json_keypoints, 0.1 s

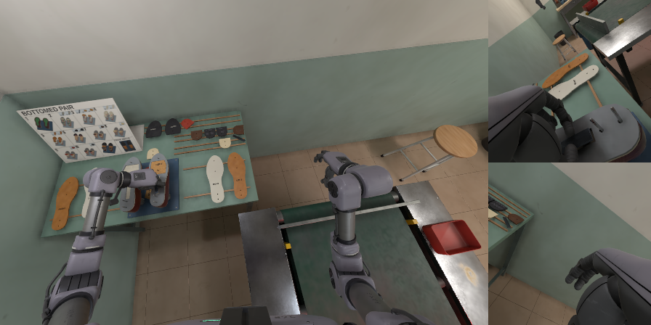R 430 -310 1057, 0 0 -100, 100 0 0, 71, tips 15 4 125, 24 89 125, 5 89 125, -11 40 66, -27 38 59. L 427 390 915, 2 0 -100, -29 96 0, 4, tips 16 -31 109, 22 -56 110, 5 -45 63, -12 -42 56, -28 -40 51. Base. Camera 218 -2 1652, 39 -2 -92, -4 -100 0
{"right": {"points": [429.8, -310.3, 1176.7, 384.6, -309.9, 1056.7, 475.1, -310.0, 1056.7], "thumb": [14.8, 3.9, 124.7], "index": [24.4, 89.5, 125.5], "middle": [5.0, 89.4, 125.1], "ring": [-11.3, 40.2, 65.9], "little": [-27.1, 37.6, 59.2]}, "left": {"points": [425.0, 389.9, 1035.4, 423.7, 401.9, 915.4, 430.6, 378.8, 915.4], "thumb": [15.6, -31.4, 108.6], "index": [21.7, -56.3, 110.1], "middle": [5.0, -44.8, 62.7], "ring": [-11.7, -42.2, 56.0], "little": [-27.8, -40.4, 50.8]}, "base": [0.0, 0.0, 0.000]}

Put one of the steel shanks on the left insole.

{"right": {"points": [429.9, -310.4, 1176.8, 384.7, -310.0, 1056.8, 475.2, -310.1, 1056.8], "thumb": [14.7, 3.4, 124.7], "index": [24.6, 89.3, 125.5], "middle": [5.0, 89.6, 125.2], "ring": [-11.4, 40.0, 65.8], "little": [-27.1, 37.8, 59.1]}, "left": {"points": [423.7, 390.0, 1030.0, 423.9, 399.7, 909.9, 429.6, 380.6, 910.1], "thumb": [16.7, -39.1, 105.4], "index": [21.7, -49.3, 106.4], "middle": [5.0, -44.9, 62.7], "ring": [-11.6, -42.3, 55.9], "little": [-27.4, -39.7, 51.4]}}
